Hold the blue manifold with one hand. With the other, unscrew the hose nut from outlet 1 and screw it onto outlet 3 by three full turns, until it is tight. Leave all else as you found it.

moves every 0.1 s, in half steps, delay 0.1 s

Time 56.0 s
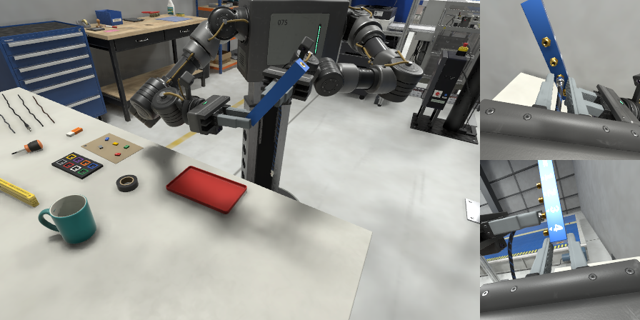C535 R508566380588491454454503411024e425600465 L515556382454504411414473543021e615569447

L497498503558494613500
L499498503558494613500
L499498503558494613500
L501498502558494613500e430578556
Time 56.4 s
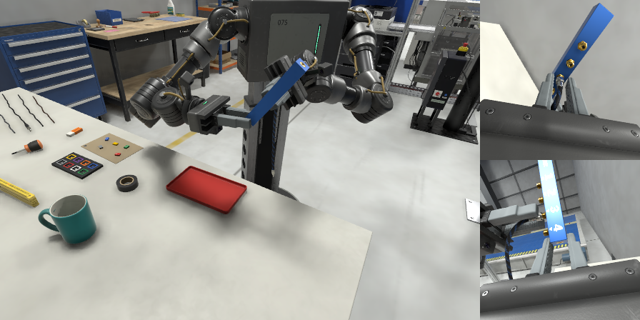C535 R508566380589491454454503411024e425600465 L515556382454505411462409515021e603590457

L501500502558494613500e458544534
L501498502559494614500e479520517
L501496502558494613500e495504504
L501498502558494613479e500498500
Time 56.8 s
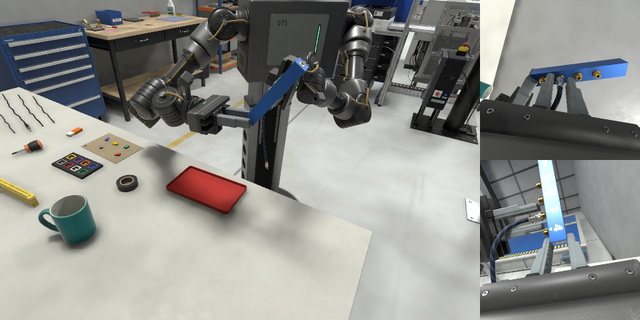C535 R508566380589491454455504411024e425600464 L515556382454504411539411476021e597597462

L501500502543496582500e505496496
L500500500521498541500
hold
L500498500500500500500
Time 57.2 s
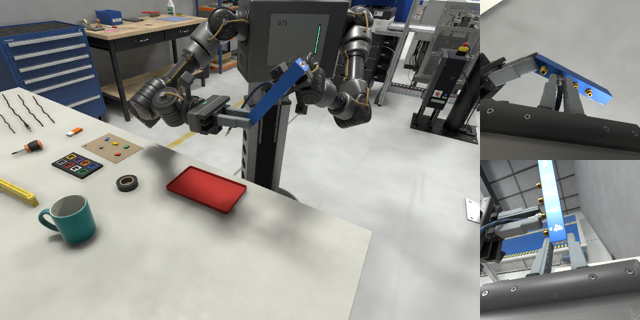C535 R508566380588491454454504411024e425600464 L515556382454504411568437462012e597597462

hold
L501498502499500498500
L499500503483502468500
L499500503462504427500
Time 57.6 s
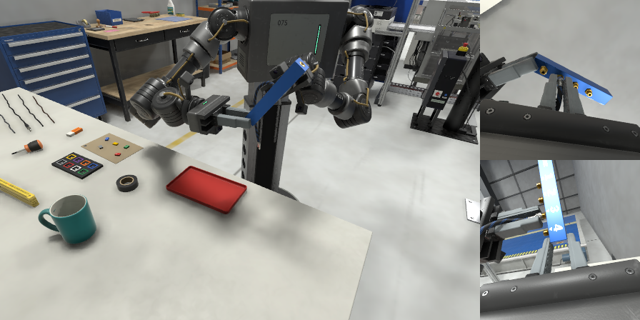C535 R508566380588491454454504411024e425600465 L515556383454504411563431464012e599595461

L500500500446506397500
L500500500442506387500
L501500502441506386500
L499498503439506386500
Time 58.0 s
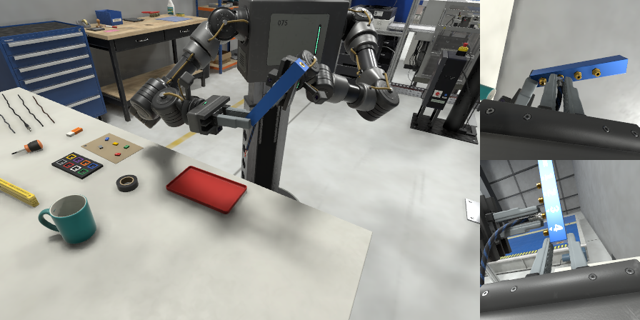C535 R508566380588491454454504411024e425600465 L515556382454504411496400498012e612577450

L499498503440506388500e536372462
L499498503439506386500
L501500502441506386500
L501500502442506387500
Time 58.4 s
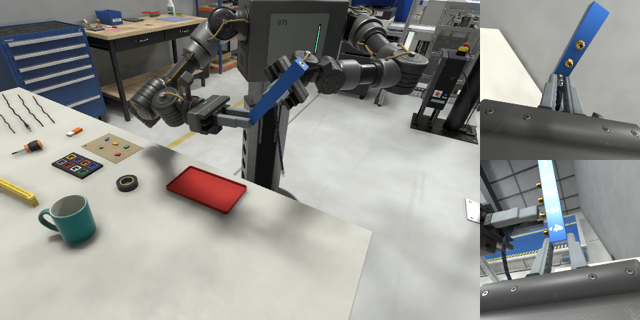C535 R508566380588490454454503411024e425600465 L515556383454504411428440534012e617551443

L498498501440506388500
L498498501440506388500
L499500503440504388500
L499500503442504387500
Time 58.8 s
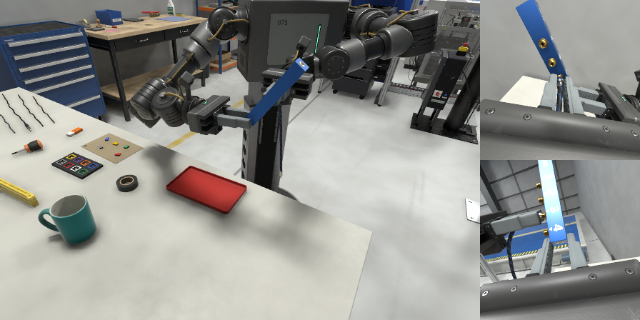C535 R508566380588491454454503411024e425600465 L515556382454504411414524545012e612526444

L501498502442506387500
L500498500442506387500e454424525
L501498502440506388500e477466513
L501500502440504388500e494496502
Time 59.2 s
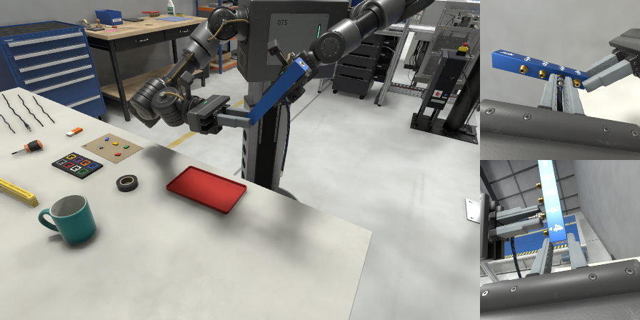C535 R508566380588491454454503411024e425600464 L515556383454504411464590523012e603511448

L502500499440504388500e486482508
L500500500442506387500
L499498503442506387500e441440535
L498498505442506387500e442450534
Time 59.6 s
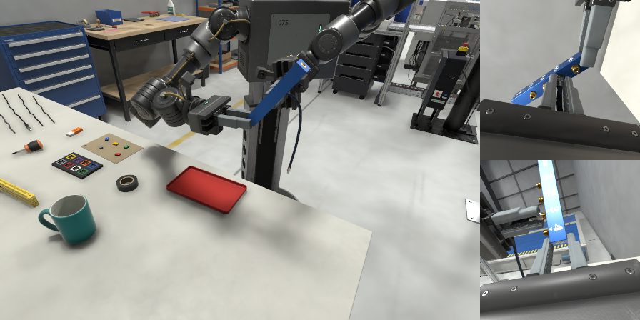C535 R508566380588491454454503411024e425600465 L515556382454504411540590483012e596503452

L499498503457504418500e467474520
L502498499477502460500
hold
hold
